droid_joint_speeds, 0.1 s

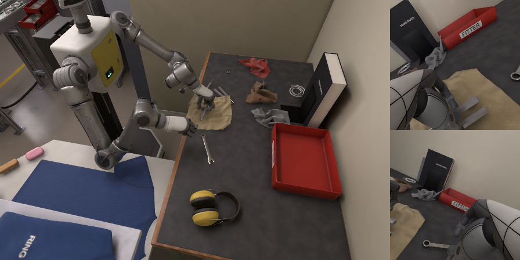R joints 20 29 -1 133 29 -88 32, 608 -275 1022, 31 26 -91, 94 2 33, 8, tips 17 34 123, 18 69 124, 7 47 80, -11 44 71. L joints 55 13 -52 102 20 -101 74, 642 -69 957, 0 -9 -100, -100 -3 0, 0, tips 18 -40 122, 19 -62 124, 7 -49 68, -11 -46 61. Torso joints 717. Base. Camera 775 -879 1820, -14 61 -78, 98 22 -1

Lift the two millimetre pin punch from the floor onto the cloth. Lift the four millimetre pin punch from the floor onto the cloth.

[0.00, 0.00, 0.00, 0.00, 0.00, 0.00, 0.00, 0.92, 0.000, 0.000, 0.000, 0.000, 0.000, 0.000, 0.000, 0.000, 0.000, 0.000, 0.000, 0.000, 0.01, -0.04, -0.04, -0.06, -0.03, -0.06, 0.03, 1.00, 0.000, 0.000, 0.000, 0.000, 0.000, 0.000, 0.000, 0.000, 0.000, 0.000, 0.000, 0.000, 0.000, 0.000, 0.000, 0.00]
